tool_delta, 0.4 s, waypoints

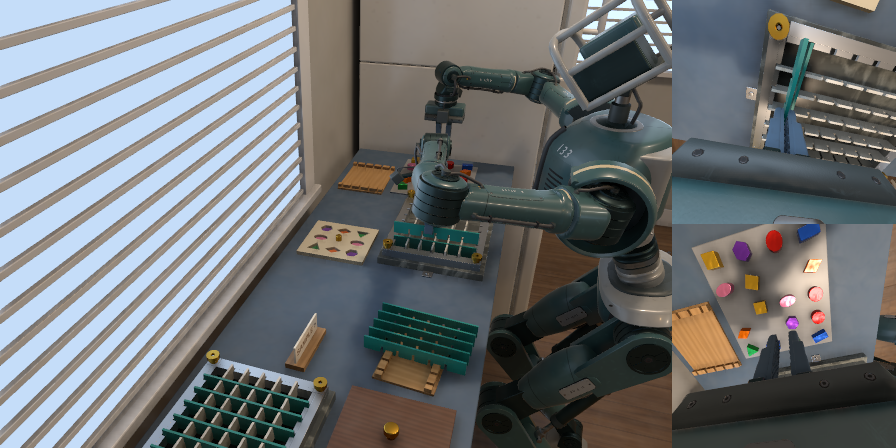R 311 659 1594, 0 100 0, 95 0 -32, 14. L 216 704 1173, 0 100 -1, 31 1 95, 3. Base. Camera 799, -1 51 86, 100 1 0

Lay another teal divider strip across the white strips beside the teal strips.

R500500500500500499500 L503546511499501499497 B500500500
